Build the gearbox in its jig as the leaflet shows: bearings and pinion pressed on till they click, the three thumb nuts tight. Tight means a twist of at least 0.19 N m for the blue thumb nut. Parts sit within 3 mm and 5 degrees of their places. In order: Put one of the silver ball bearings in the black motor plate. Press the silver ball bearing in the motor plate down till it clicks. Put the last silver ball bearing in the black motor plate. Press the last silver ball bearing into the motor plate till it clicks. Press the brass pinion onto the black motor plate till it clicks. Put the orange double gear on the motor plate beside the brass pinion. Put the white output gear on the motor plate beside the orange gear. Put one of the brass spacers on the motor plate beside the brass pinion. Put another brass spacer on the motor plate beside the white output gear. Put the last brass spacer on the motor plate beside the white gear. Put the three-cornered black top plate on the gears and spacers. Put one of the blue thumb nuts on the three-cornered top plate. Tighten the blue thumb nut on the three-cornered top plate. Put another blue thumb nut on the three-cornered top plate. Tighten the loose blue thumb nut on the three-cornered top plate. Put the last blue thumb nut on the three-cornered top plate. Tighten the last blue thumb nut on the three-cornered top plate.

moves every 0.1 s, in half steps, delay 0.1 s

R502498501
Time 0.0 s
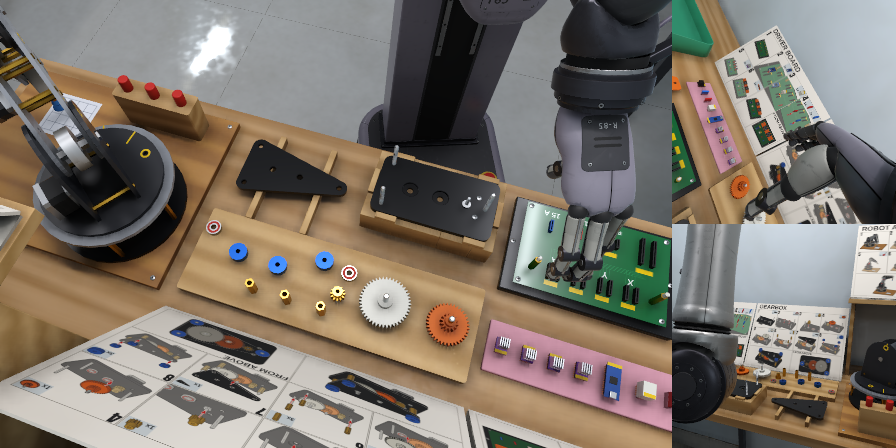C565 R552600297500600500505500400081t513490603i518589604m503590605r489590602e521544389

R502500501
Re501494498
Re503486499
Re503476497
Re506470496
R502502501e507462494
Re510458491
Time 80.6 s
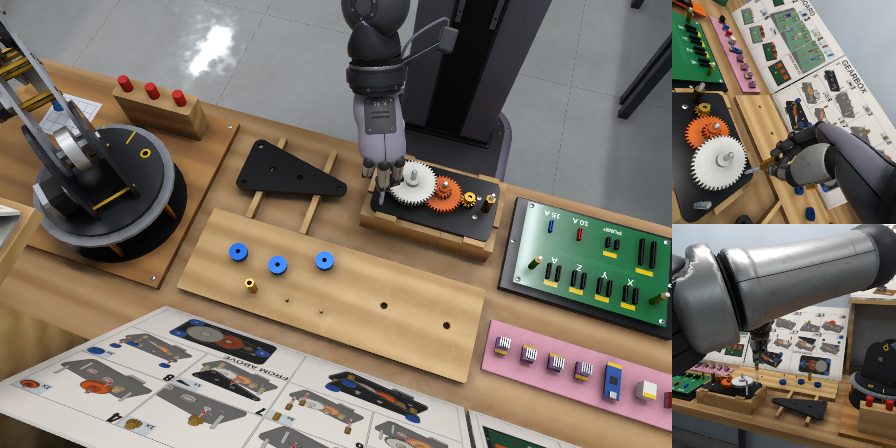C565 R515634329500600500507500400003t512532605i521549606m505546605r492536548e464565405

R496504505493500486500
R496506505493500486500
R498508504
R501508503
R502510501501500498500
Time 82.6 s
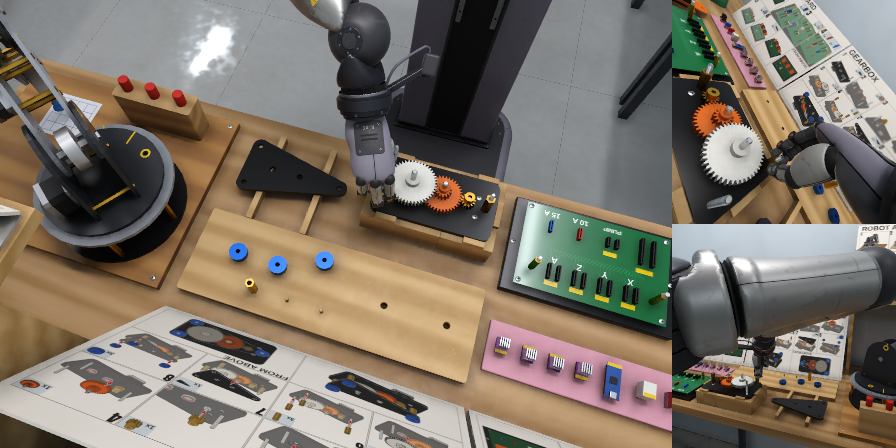C565 R514646330507600497507497400005t513531604i520551606m505547606r492536548e462572405

Rt501497500i500503500m500504500
Rt501497500i500503500m500504500
Rt500497500m500505500r500499501
Ri500500499m500503500r500499504
R500498500r500498505
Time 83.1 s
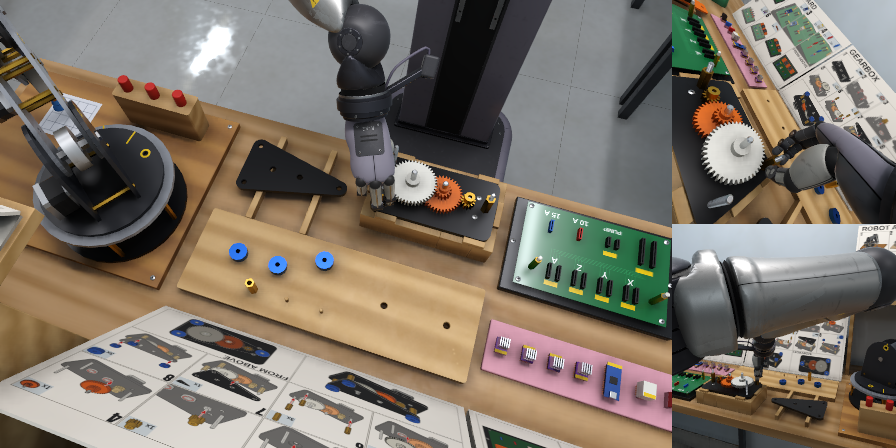C565 R514646330507600497507497400014t513527604i520554606m505552606r492535549e462572405

R490498492i500499500r500499505
R476498484500502500500t500497500i500501500m500502499r500499504
R458498472501506503500
R441498458501512503500
R421498445502518505500m500501500
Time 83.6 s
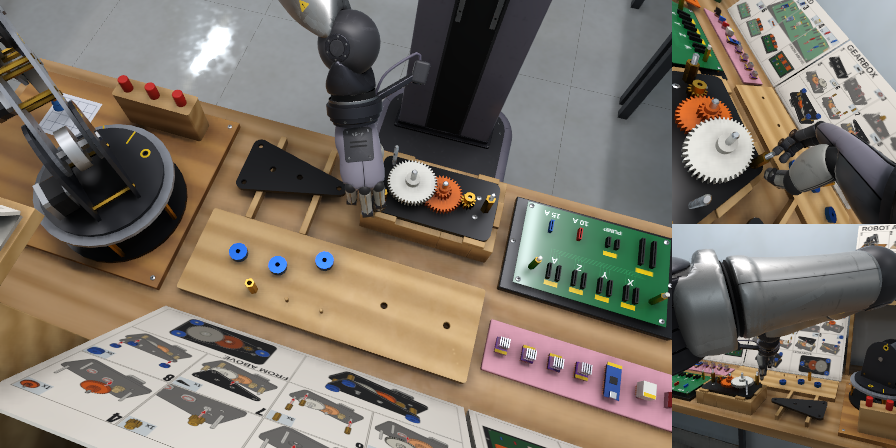C565 R508646326507600497504497400017t513524604i520554605m505554605r492534555e462572405

R406498435502524505500e510500482
R395498428502526505500e512504477
R391500424502528505500e517506470
R391500424502528505500e521508465
R392502427503528508500e525512461
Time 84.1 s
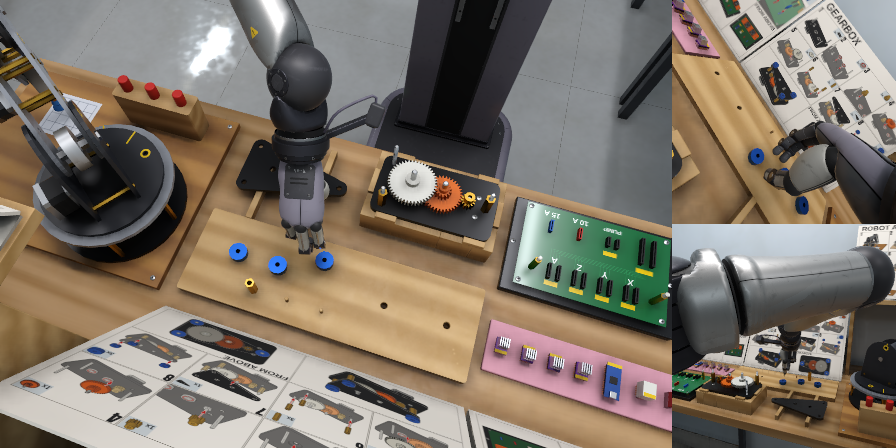C565 R488646312504600499487499401018t513524604i520554605m505555605r492534555e465572400

R402504433501524507500e526516459
R415508443502522505500e525524461
R438512457500516504500
R456514471
R475510483
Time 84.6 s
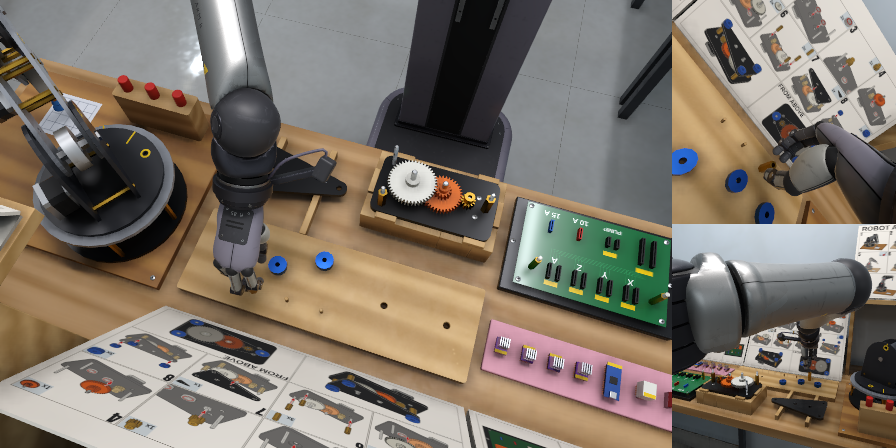C565 R472648301500600500474500403018t513524604i520554605m505555605r492534555e469576393

hold
hold
R500498500500502500500
R502498501
hold
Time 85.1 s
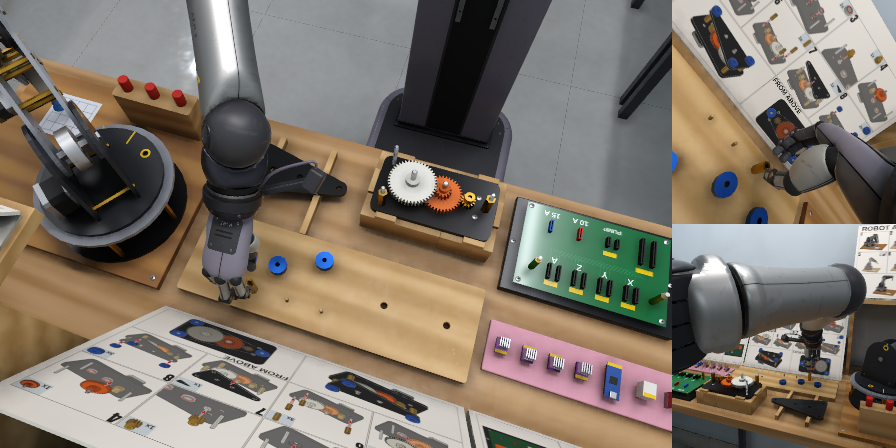C565 R470649300500600500473500404018t513524604i520554605m505555605r492534555e470577392

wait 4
R502508501
R502516501
R502524501
R502526501
R502524501
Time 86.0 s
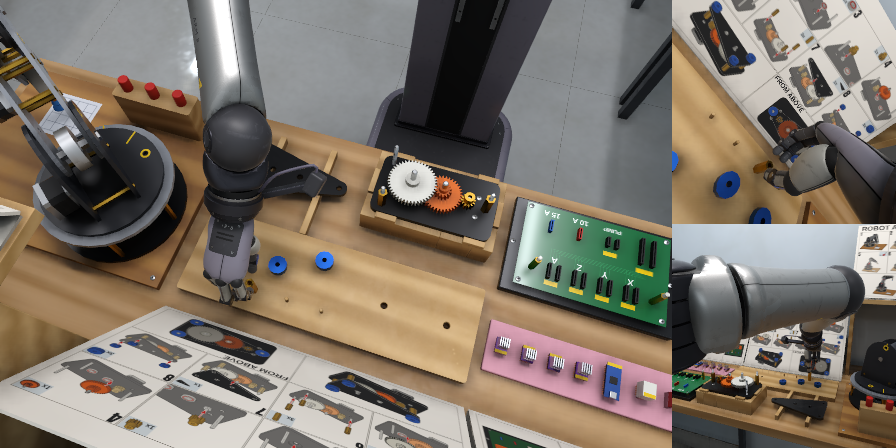C565 R470652300500600500473500404018t513524604i520554605m505555605r492534555e471579391

R502518501
hold
hold
hold
Rt500504500i500497500m500497500
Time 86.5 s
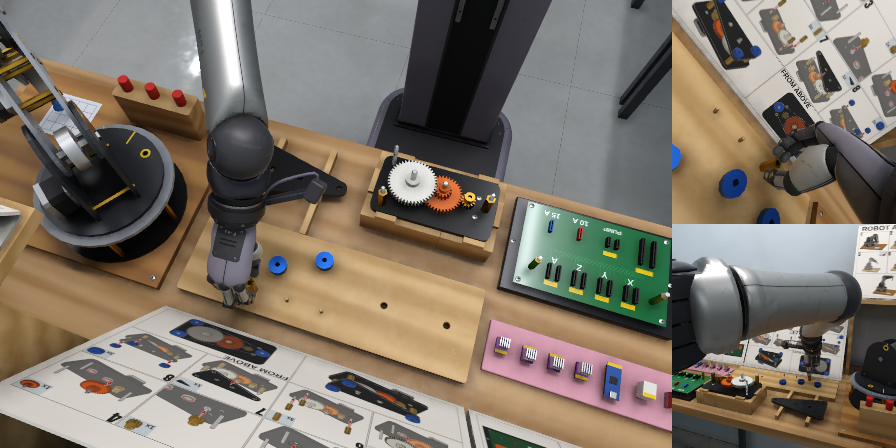C565 R470655300500600500473500404018t513524604i520554605m505555605r492534555e471580390

Rt500505500i500496500m500496500
Ri500496500m500496500
Rt500504500i500496500m500496500
Rt499504500i500496500m500496500
Rt499504500i500495500m500496500
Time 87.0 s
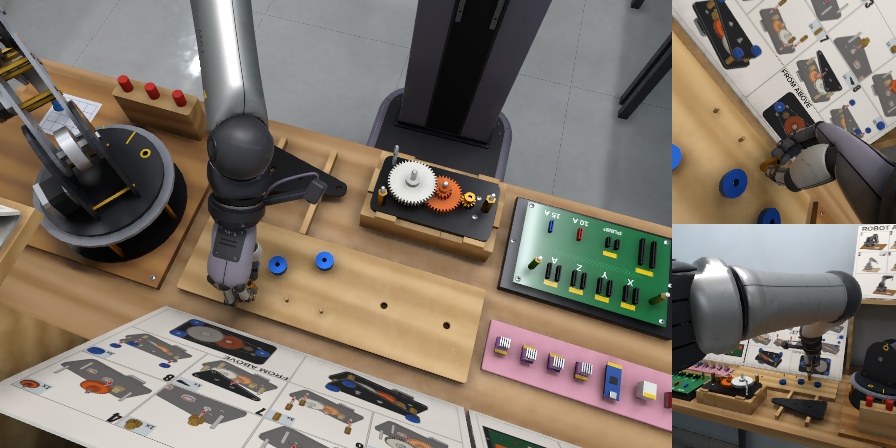C565 R470655300500600500473500404008t513529605i520549605m505550605r492534555e471580390

Rt500499500i499495500m500501500
Rt501504498i499499499m500499499
Rt501509497i499499499m500497498r500500498
Rt500506498m500498499
R502496501i499498499m500497499r500500497
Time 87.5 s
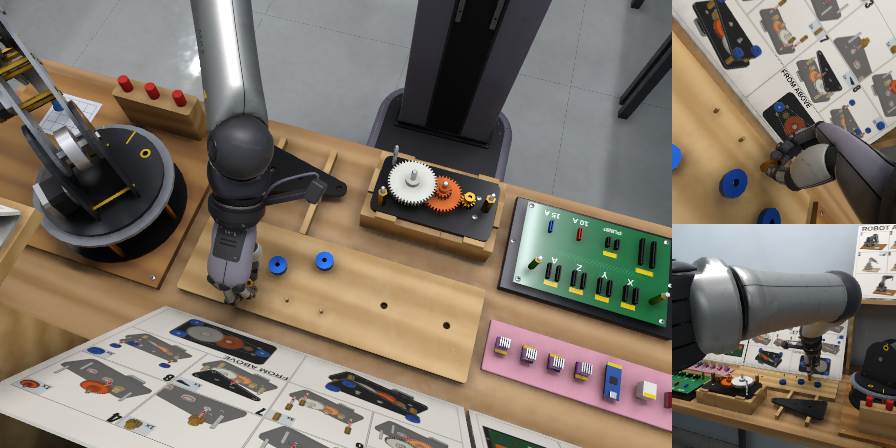C565 R470655300500600500473500404005t513531604i520548605m505549605r492534554e471580390

R503482503i499497499
R505464504500502500500t500504499r500500498
R511440509500510500500r500501498
R521418517499522502500
R539408536499534502500t500505499e487438527
